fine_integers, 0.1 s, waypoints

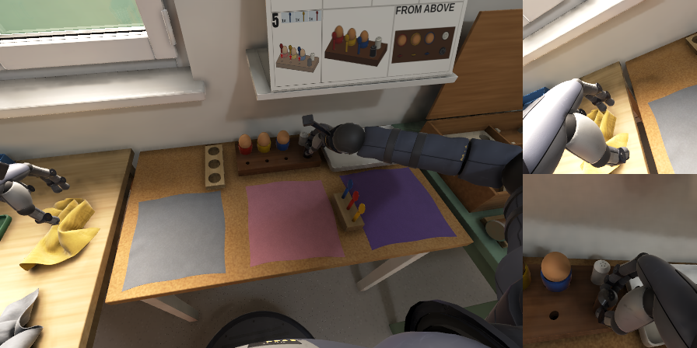R 622 -261 67, 23 30 -93, 88 -47 7, 23, tips 15 26 124, 24 63 126, 7 64 125, -10 43 56, -22 42 51. L 430 350 213, 3 -17 -98, -98 -17 0, 65, tips 15 -7 124, 24 -87 125, 6 -87 125, -10 -40 66, -21 -39 59. Base. Head -10 52. Camera 124 -13 609, 61 -11 -79, -17 -98 0
62200,-26134,6740,-25198,-15379,-5398,2301,1515,2553,12416,2413,6292,12588,658,6416,12502,-1017,4330,5579,-2190,4164,5104,42973,34995,21288,23146,-19424,2050,6528,1523,-656,12438,2354,-8692,12534,592,-8675,12534,-981,-4002,6583,-2097,-3871,5933,0,0,0,-1745,9078

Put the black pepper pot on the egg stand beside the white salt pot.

62195,-26146,6514,-25075,-15482,-5454,911,1699,4022,12123,2320,5495,12344,633,5804,12283,-1030,4359,5557,-2117,4063,5244,42941,35012,21265,23206,-19294,2132,6629,1528,-591,12467,2348,-8656,12518,588,-8691,12536,-988,-4013,6578,-2066,-3873,5932,0,-1,0,-1750,9045
